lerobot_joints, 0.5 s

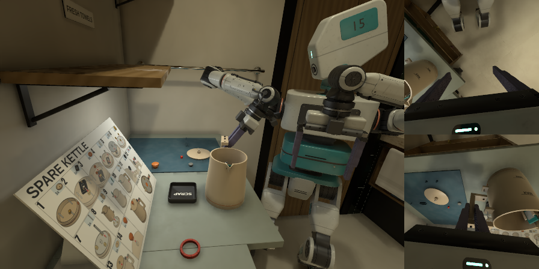R joints 137 57 -121 135 94 -107 139, 347 -353 939, 16 -51 -84, 95 31 -1, 15. L joints 110 3 -84 75 -72 101 -106, 439 -37 981, 0 0 -100, 0 100 0, 128. Torso joints 244. Base. Camera 1043 -163 1261, -86 -36 -35, -40 91 5
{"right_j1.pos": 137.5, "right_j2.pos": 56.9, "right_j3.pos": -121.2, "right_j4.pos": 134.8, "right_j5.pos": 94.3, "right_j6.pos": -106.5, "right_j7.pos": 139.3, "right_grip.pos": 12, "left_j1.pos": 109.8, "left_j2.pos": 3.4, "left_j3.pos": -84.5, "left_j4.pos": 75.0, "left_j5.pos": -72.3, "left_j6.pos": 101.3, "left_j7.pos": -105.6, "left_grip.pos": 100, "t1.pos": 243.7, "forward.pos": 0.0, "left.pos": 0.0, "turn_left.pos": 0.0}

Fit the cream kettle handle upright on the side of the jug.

{"right_j1.pos": 138.0, "right_j2.pos": 55.0, "right_j3.pos": -121.7, "right_j4.pos": 136.4, "right_j5.pos": 95.2, "right_j6.pos": -104.8, "right_j7.pos": 142.0, "right_grip.pos": 0, "left_j1.pos": 109.8, "left_j2.pos": 3.4, "left_j3.pos": -84.5, "left_j4.pos": 75.1, "left_j5.pos": -72.4, "left_j6.pos": 101.2, "left_j7.pos": -105.6, "left_grip.pos": 100, "t1.pos": 244.4, "forward.pos": 0.0, "left.pos": 0.0, "turn_left.pos": 0.0}
